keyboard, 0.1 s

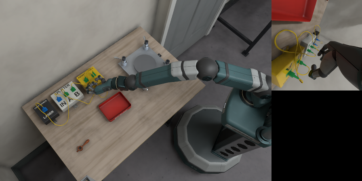R -171 1096 553, -70 35 63, -67 0 -74, 25, tips 17 19 108, 16 74 108, 6 44 74. Base. Camera 1199, 6 91 42, 100 -6 0

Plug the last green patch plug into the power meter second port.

> d12 r9 s13 q1
